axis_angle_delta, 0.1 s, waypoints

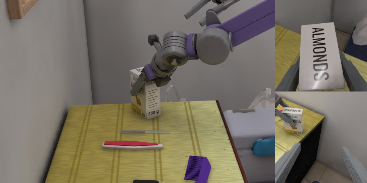R 400 -366 221, 78 37 -51, 45 -89 5, 80. L 578 -126 77, 36 -60 -72, -86 -51 0, 62. Camera 563 1099 618, 3 -91 -41, -100 -1 -4

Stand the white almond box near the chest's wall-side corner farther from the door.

left position: -0.1 0.1 0.0; rotation: -0.57 0.77 0.27 0.1; gripper: 5.6
